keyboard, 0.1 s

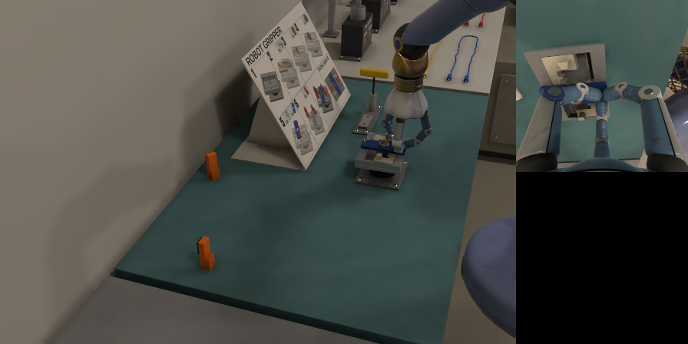R 296 740 1247, 1 100 -1, 55 -1 -83, 4, tips 0 -10 131, 9 4 132, -9 4 132. Camera 817, -2 54 84, 100 4 0

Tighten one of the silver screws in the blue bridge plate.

> q2 x4 thumb 0 -2 2 index 3 2 3 middle -3 2 2
